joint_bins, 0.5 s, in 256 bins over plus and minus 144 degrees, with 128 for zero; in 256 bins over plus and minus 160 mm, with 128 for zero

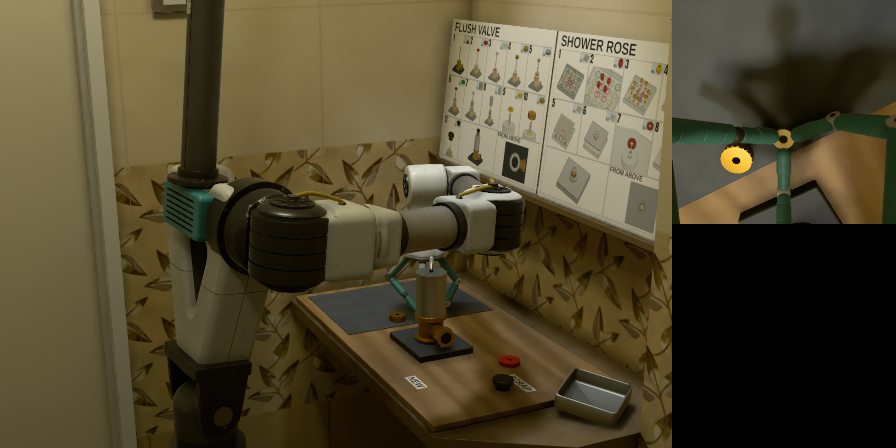R joints 91 -2 -92 63 -94 86 -45, 553 181 -1, 0 0 -100, 36 -93 0, 15, tips 0 -13 166, 13 7 166, -12 7 167. Torso joints 268. Camera -503 -1278 727, 49 83 -27, 86 -51 -2

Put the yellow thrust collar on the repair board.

128 128 128 128 128 128 128 31 128 122 129 136 131 130 121 131 130 128
